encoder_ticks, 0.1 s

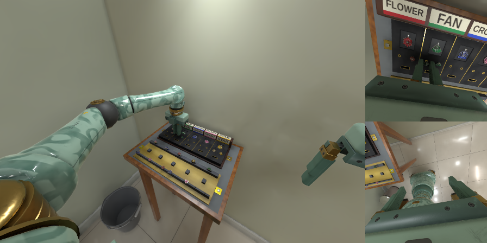R joints 126 39 -89 113 -106 121 -145, 418 -145 214, 0 0 -100, 0 -100 0, 110. L joints 95 47 -85 73 121 -109 60, 593 350 23, 0 0 -100, -1 -100 0, 16. Torso joints 264. Base. Head 32 34. Camera 172 48 435, 70 45 -55, 54 -84 0
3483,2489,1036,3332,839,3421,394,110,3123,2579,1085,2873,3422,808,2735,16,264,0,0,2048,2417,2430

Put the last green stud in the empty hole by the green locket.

3484,2488,1035,3332,839,3421,394,110,3117,2580,1086,2876,3416,815,2732,6,264,0,0,2048,2416,2430
